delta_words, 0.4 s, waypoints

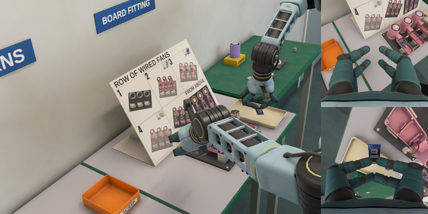R 292 679 1123, 0 98 18, -100 0 1, 6, tips 19 -11 109, 19 11 109, -19 6 107, -19 -6 108. L 24 588 806, -24 71 66, 94 0 34, 18, tips 19 17 131, 19 -17 131, -19 -17 131, -19 17 131. Base. Camera 752, -4 50 86, 100 8 0

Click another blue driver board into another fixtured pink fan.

R left 20 up 10 near 40 cw 34 close 6t500506496i500492495m500493495r500507495 L right 1 up 1 near 1t500500500i500500499m500500500r500500500 B500500500
